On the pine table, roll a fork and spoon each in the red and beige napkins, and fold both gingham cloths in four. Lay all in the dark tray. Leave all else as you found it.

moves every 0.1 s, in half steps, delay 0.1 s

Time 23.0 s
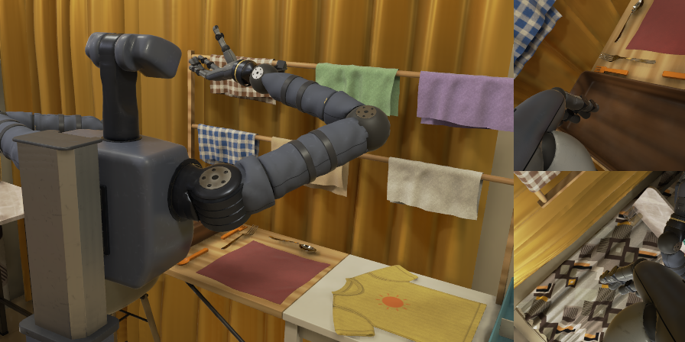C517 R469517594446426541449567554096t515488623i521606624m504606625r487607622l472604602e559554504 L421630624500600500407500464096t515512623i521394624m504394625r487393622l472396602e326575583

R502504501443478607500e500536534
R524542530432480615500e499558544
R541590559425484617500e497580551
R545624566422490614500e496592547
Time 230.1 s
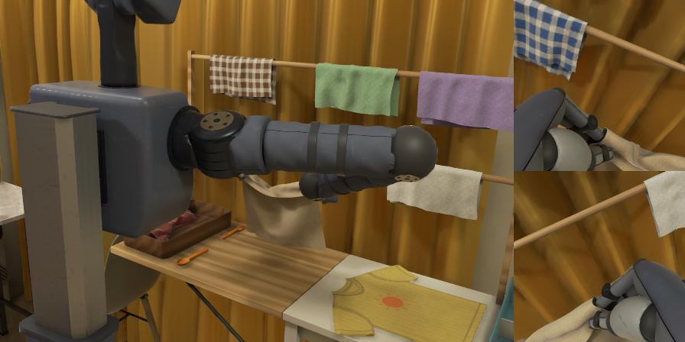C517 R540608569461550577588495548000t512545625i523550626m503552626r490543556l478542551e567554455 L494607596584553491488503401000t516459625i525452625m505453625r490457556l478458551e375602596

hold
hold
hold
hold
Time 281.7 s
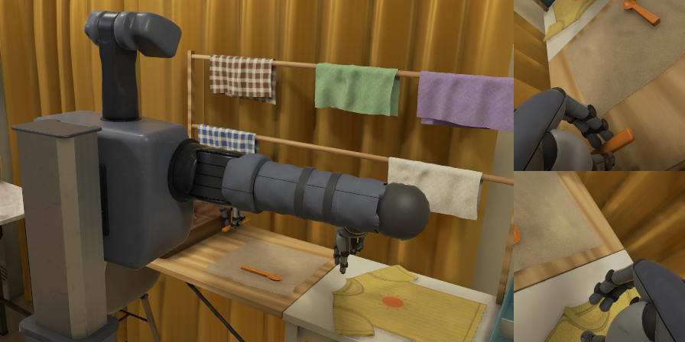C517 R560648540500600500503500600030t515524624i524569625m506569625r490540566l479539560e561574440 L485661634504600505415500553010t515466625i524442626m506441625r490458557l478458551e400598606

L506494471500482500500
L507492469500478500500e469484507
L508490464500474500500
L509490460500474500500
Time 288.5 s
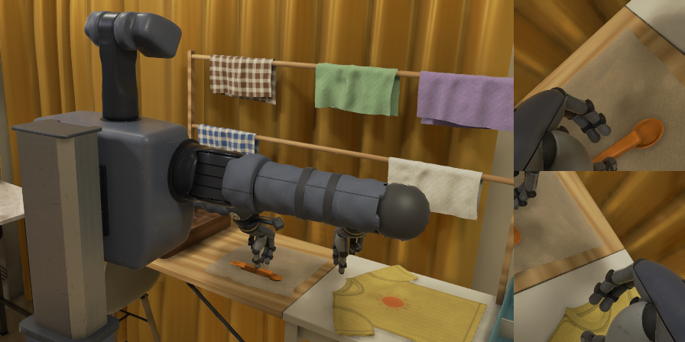C517 R559648540500600500504500600030t515524624i524569625m506569625r490540566l479539560e561574440 L510662570496600502447500415024t515473624i524434625m507434625r490460566l479460559e428613588

R490502503500504500500 L498482501499500498500
R490504501500504500500 L496484501t500503500i499497500m500497500
R486506502500506500500 L490490503
R480506504500508500500 L483494505498500499500e485494513
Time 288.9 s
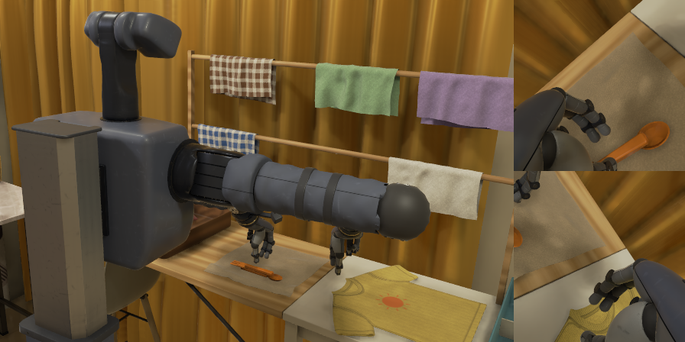C517 R557649540500600500507500600030t515524624i524569625m506569625r490540566l479539560e561574441 L509658571497600502447500415026t515474624i524433625m507433625r490460566l479460559e427611589

R472506504500510500500 L471494507
R468506504499514498500 L461494510499498498500
R464508505500516500500 L453496510499498498500
R461510508500516500500 L449498511
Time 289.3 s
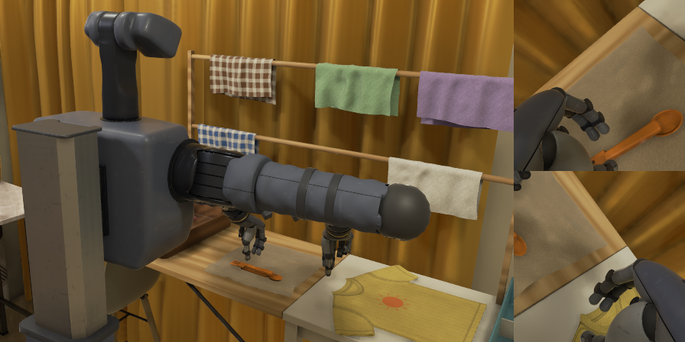C517 R551651541501600500516500599030t515524624i524569625m506569625r490540566l479539560e562575442 L502657572499600501448500415029t515475624i523431625m507431625r490460566l479460559e422611593

R459510508500518500500 L449498511498498499500
R459510508500518500500 L451498511e454498520
R463510509500516500500 L454498508e461496516
R465510509500514500500 L460500506500500500500e464498513
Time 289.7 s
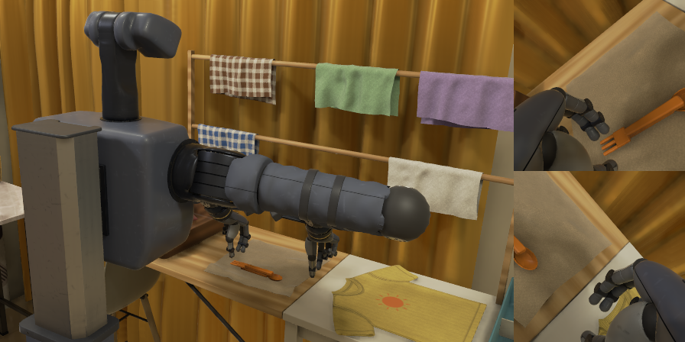C517 R542653543500600500529500596030t515524624i524569625m506569625r490540566l479539560e564578448 L491657574500600500449500414029t515475624i523431625m507431625r490460566l479460559e411612597

R467512508500514500500 L468502505
R469516509500514500500 L474506504
R470518511500512500500 L476510503
R467520510500512500500e508518548 L474514504
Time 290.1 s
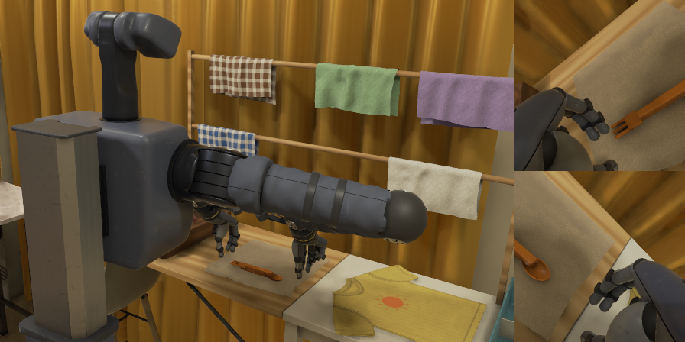C517 R535656545500600500539500592030t515524624i524569625m506569625r490540566l479539560e566582455 L484657575500600500449500414029t515475624i523431625m507431625r490460566l479460559e404612599

R469520509500512500500e506518548 L476514503
R472518511500512500500e503526543 L478516503
R473520508500510500500 L482516501
R479516506500508500500 L485514500
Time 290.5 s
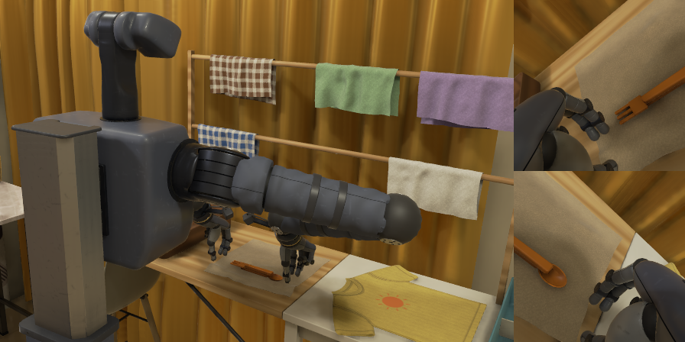C517 R528660547500600500548500588030t515524624i524569625m506569625r490540566l479539560e568587465 L479661576500600500449500414029t515475624i523431625m507431625r490460566l479460559e399613599

R485512505500506500500 L490510501
R490508503499504498500 L492506500
hold
hold
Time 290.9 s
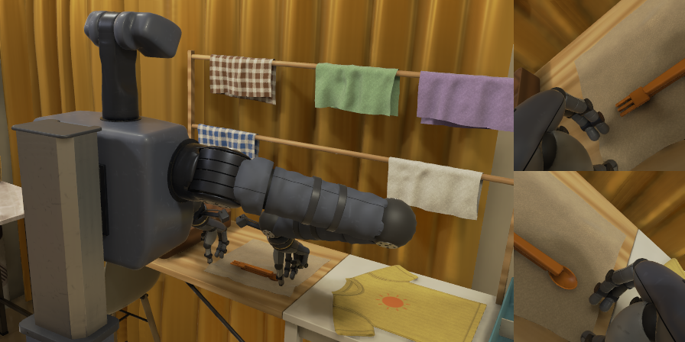C517 R525663548501600500551499586030t515524624i524569625m506569625r490540566l479539560e567591471 L477663576500600500449500414029t515475624i523431625m507431625r490460566l479460559e396614599

R500500500
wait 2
R500502500 L501504502
R500506500 L501508502
R498512501 L500512500502500499500
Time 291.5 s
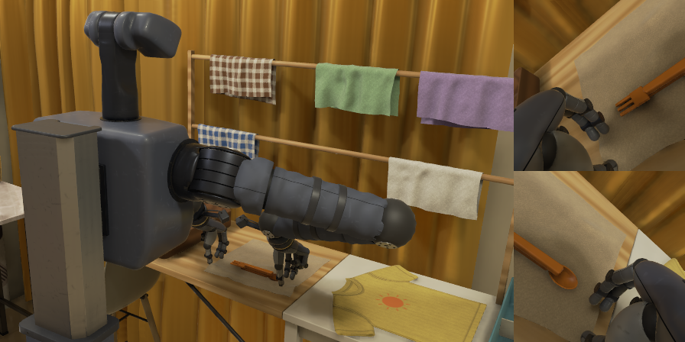C517 R526663548501600500551499586030t515524624i524569625m506569625r490540566l479539560e567592471 L477663576500600500449500414029t515475624i523431625m507431625r490460566l479460559e396614599

R499516502 L501514502
R501518502502500499500 L499518502501500498500
R501520502 L499520502
R501520502502500499500 L501518502
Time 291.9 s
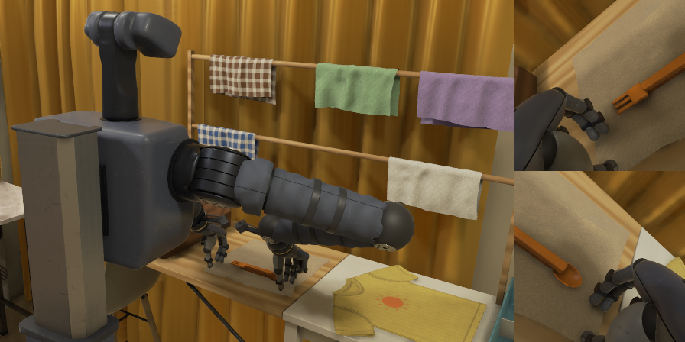C517 R526667549501600501551499586030t515524624i524569625m506569625r490540566l479539560e567593472 L477667577501600501449501414029t515475624i523431625m507431625r490460566l479460559e395615599

R501516502 L501516502502500499500
R501512502502500499500 L501512502
R501508502 L500508500
hold
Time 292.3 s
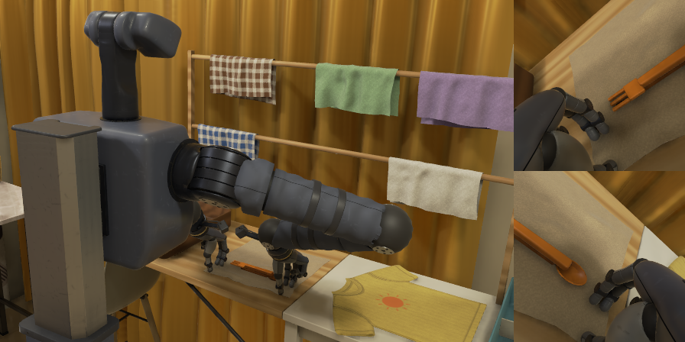C517 R526670549502600502551497586030t515524624i524569625m506569625r490540566l479539560e567595472 L477670577501600502449502414030t515476624i523431625m507431625r490460566l479460559e395617598

hold
L501506502t500501501
Le501496504
Rt501501500 Lt501501501
hold
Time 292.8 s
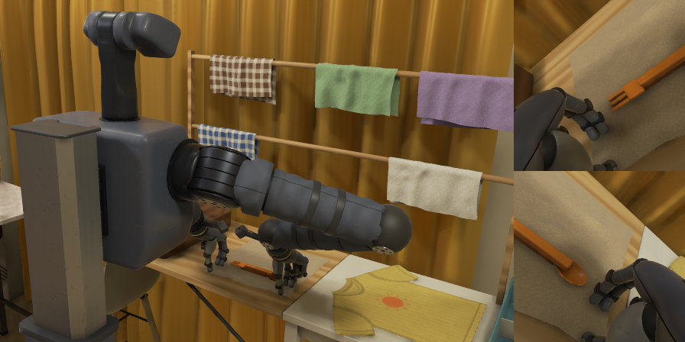C517 R525670549501600502551497586030t514524624i524569625m506569625r490540566l479539560e567595472 L477670577501600502449502414029t515475624i523431625m507431625r490460566l479460559e395616598

Rt501503500i500498500m500498500 Lt501500500i500499500
Rt501507499i500496499m500497499r500500499l500500499 Lt501494499i500502500m499503499
Rt502515497i499492499m500493498r500500497l500500497 Lt501487497i500505499m499506498r500500497l500500498
Rt502521494i499490497m500490497l501500497 Lt502479494i499509498m499510497
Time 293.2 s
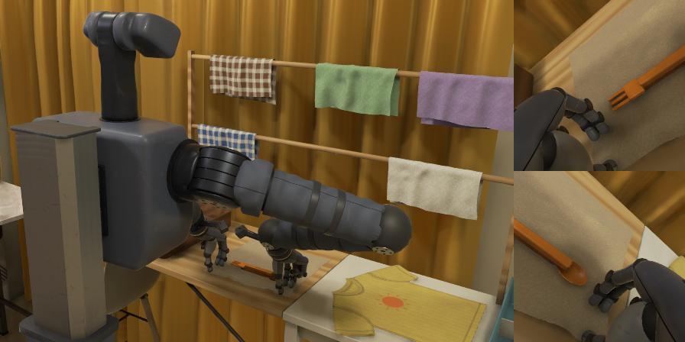C517 R525670549501600502551498586024t515527624i524566625m506567625r490540566l479539559e567595472 L477670577501600502449502414027t515474624i523432625m506433625r490460566l479460559e395616598

Rt502516496r500500497 Lt502482495i499508498l501500497
Rt500505499i500496499m500496499r500500497l501501497 Lt501492498r500500497
Rt499496502i500500501m500501501 Lt500503502i500501501m500500501l501499498
Rt499494502i500501501r500500498l500500498 Lt499506503i501499501l500500498
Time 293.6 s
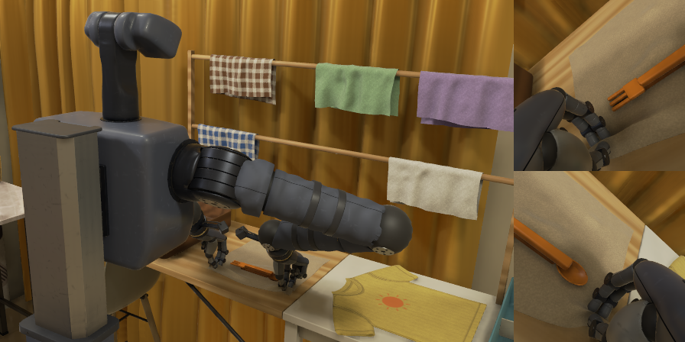C517 R526670549502600502551497586001t516543620i523558623m506559622r490540562l479539556e566596472 L477670578501600502449502414000t516456620i522440623m506441622r491460562l479460556e395616598

Rt499493502i500503501m500502501r500501500l501500500 Lt499507502i501498501m501498501r499500500l501500500
R500502500t500493503i501503502m500503502r500500502l500500502 Lt499508502i501498501m501497501r500500502l500500502
Rt499492503i501504502m500503502l500500502 L500502500t499509503i501497502m501497502r500500504l500500503
Rt500495502i501501501m500500501r500500505l500499504 Lt499506503i501499502m500499502r500500504l500501504
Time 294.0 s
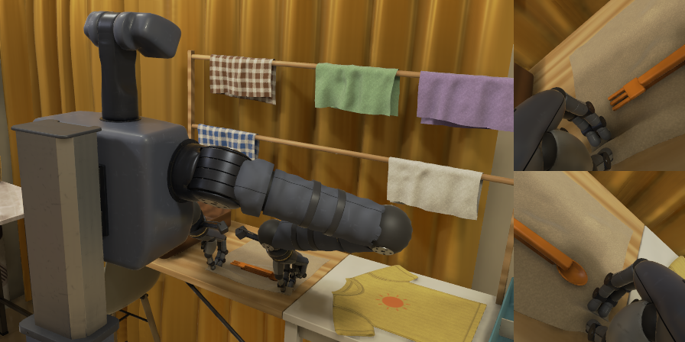C517 R526670549502600502551497586009t515537622i523560625m506562624r490540562l479540556e566596472 L477670577501600502449502414009t515463622i523439624m506439624r490460562l479460556e395616598

Rt500503499i500499499m500497499r500500503l500500503 Lt500498500i500499500m500501500l500501502
Rt501511497i499494498m500493498r500501499l500501500 Lt501488496i499506498m499507497r500499498l500500499
Rt501512496r500500497l501500497 Lt502486496i499507498m499508497r500500497
Rt501511497i499495499m499495498l501500497 Ll501500497
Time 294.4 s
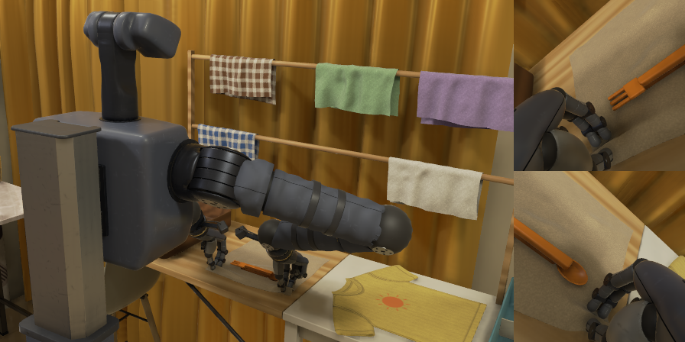C517 R526670549502600502551497586002t516541622i523558624m506558624r490540564l479540558e566596472 L477670577501600502449502414003t516459622i523441624m506442623r490459564l479461558e395616598

Rt501511496i499494499m499495498r500500497l500500498 Lt501490496i499505498m500505498r500500497l501499498
Rt501511496m499494498l500500498 Lt501488495i499506498m500506498l501499498
Rt502512495i499494498r499500497l500500498 Li499507498m500507497r500500497l500500498
Rt502513495i499493498m500493498r499500497l500501498 Lr500500497l500500498
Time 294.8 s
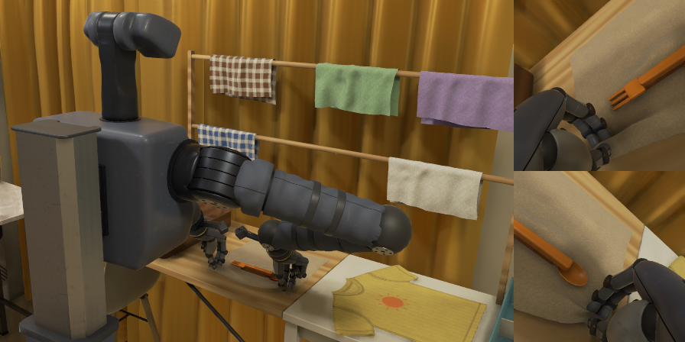C517 R526670549502600502551497586000t515543622i523557624m506556624r491540561l479540555e566596472 L477670577501600502449502414000t516457621i523442624m506443624r490459561l479460555e395616598

Rm500493497l500501498 Lt501487495l500500498
Rr500501498l500501498 Li499508497m500507497r500499497l500499498
Rt502514494i499492497l500501498 Ll500499498
Rr500501499 Lr499499498
Rr500501499l500501499 Lr499499499l500499499
Lt501486494l500499499
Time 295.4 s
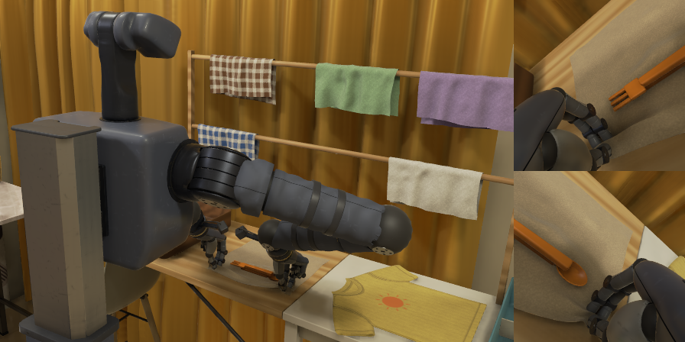C517 R526670549502600502551497586000t515543622i523556624m506556624r490541557l478542551e566596472 L477670577501600502449502414000t516457622i524442624m507443624r490458556l478459551e395616598

Rr500501499 Lm499508496r500498499
Rr500501499
Rr500502499
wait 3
R500500500 L500500500
R501498502498500501500 L501498502498500501500
R501494502496500501500 L503494503496500501500
R501488502497500503500 L503488503497500503500
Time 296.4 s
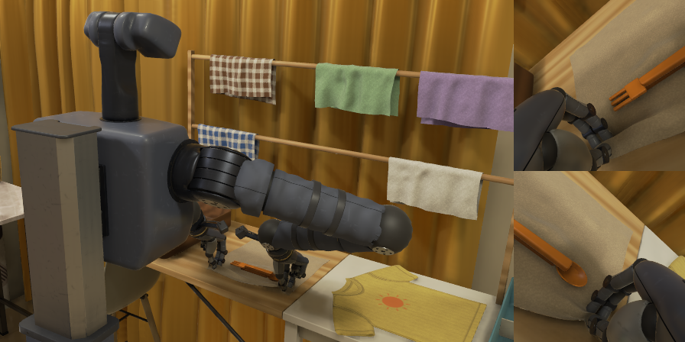C517 R526670549501600502551498586000t515543622i523557624m506556624r490543556l478542551e567595472 L477670578501600501449502414000t516457622i524442625m506443624r490457556l478458551e395616598

R502484501495500504500 L504484505497500503500
R503484503495500504500 L504484505495500504500
R503484503494500502500 L502486506493500504500
R503486503492500502500 L502486508492500502500
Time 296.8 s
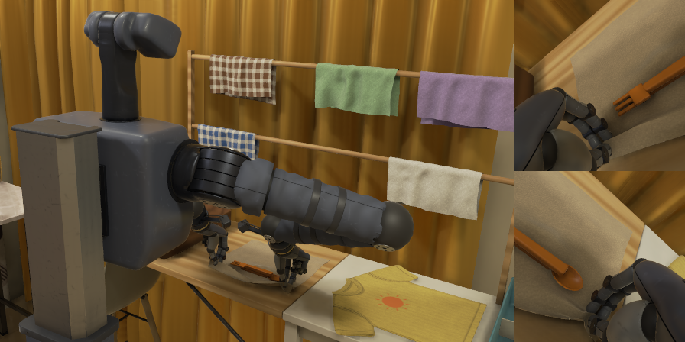C517 R526667550499600498551502586000t515543622i523557624m506556624r490543556l478542551e567594473 L477667578499600498449498414000t516457622i524442625m506443624r490457556l478458551e395614599

R504488507493500504500 L505488509493500504500
R507490508493500504500 L505488511493500504500
R509490510491500505500e505482511 L508488514491500505500
R510488514490500507500 L509490516490500507500
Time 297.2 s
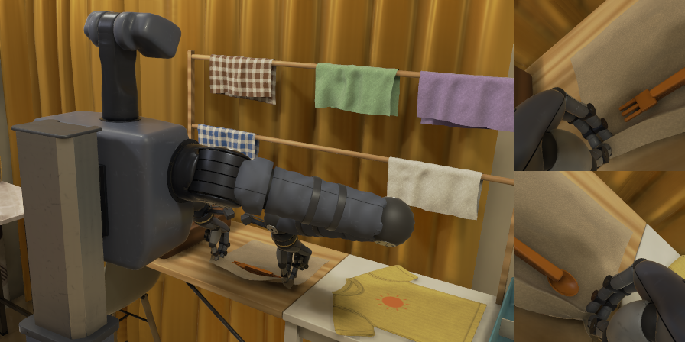C517 R527664551497600493551508586000t515543622i523557624m506556624r490543556l478542551e568592474 L478664580496600492449491414000t516457622i524442625m506443624r490457556l478458551e396612600

R511488515488500508500 L510490518490500507500
R512490517488500508500 L510490518489500505500
R513494517487500506500 L512492519487500506500
R513496517489500505500 L512496519488500508500
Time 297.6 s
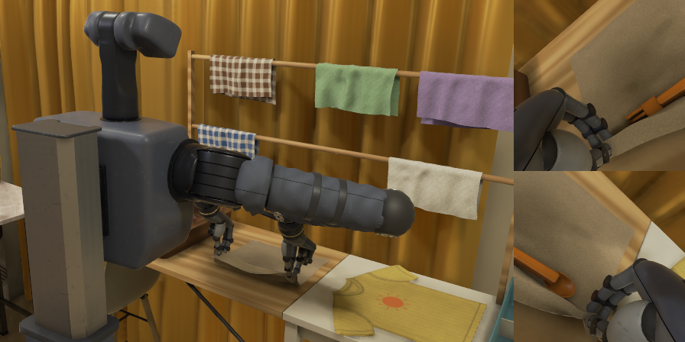C517 R529662554491598484550518584000t515543622i523557624m506556624r490543556l478542551e568588477 L480662584491598484450482415000t516457622i524442625m506443624r490457556l478458551e397610601

R512498517490500507500 L512500519490500507500
R512502517490500507500 L512502517489500505500e511488503
R512504519489500505500 L512504517489500505500
R512504519489500505500 L512504519490500507500
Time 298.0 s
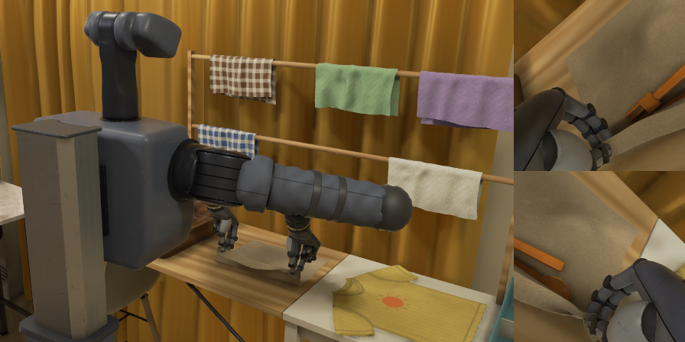C517 R532662557486596476549528582000t515543622i523557624m506556624r490543556l478542551e568588481 L483662587486596475451471418000t516457622i524442625m506443624r490457556l478458551e399608602

R512506517490500507500 L512506517491500505500
R511506515492500507500 L511506515491500505500
R508508514493500504500 L508508514491500505500
R508510512493500504500 L508510512493500504500
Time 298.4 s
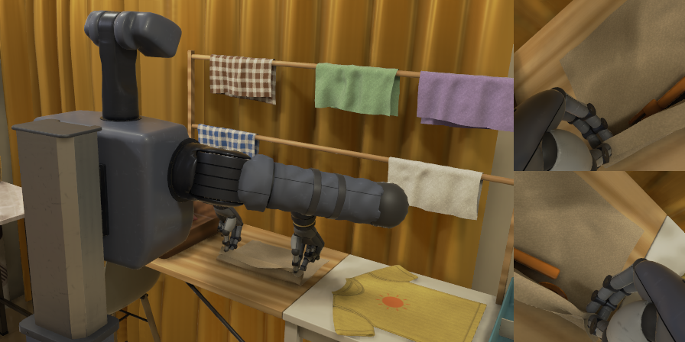C517 R534663561481593468548537580000t515543622i523557624m506556624r490543556l478542551e568588486 L485663591481593468453463420000t516457622i524442625m506443624r490457556l478458551e402607602

R507512510495500504500 L505514509495500504500
R507514508494500502500 L505514509495500504500
R504512507496500501500 L504512507
R504510505496500501500 L504508505498500501500
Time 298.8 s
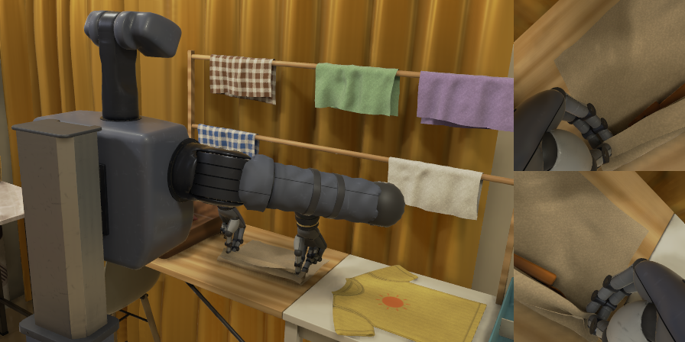C517 R536665563479591464546542578000t515543622i523557624m506556624r490543556l478542551e567589490 L487666593478590463454457422000t516457622i524442625m506443624r490457556l478458551e405608601

L501504502
hold
hold
hold
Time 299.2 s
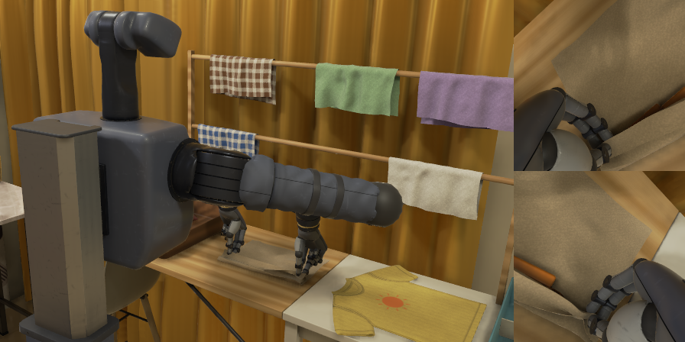C517 R536667564478590462546544577000t515543622i523557624m506556624r490543556l478542551e567590491 L487667594478590462454456423000t516457622i524442625m506443624r490457556l478458551e405608601

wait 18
R501496504 L501498502
R504494505 L504494505
R507490510 L507490508
R508488512 L508488512
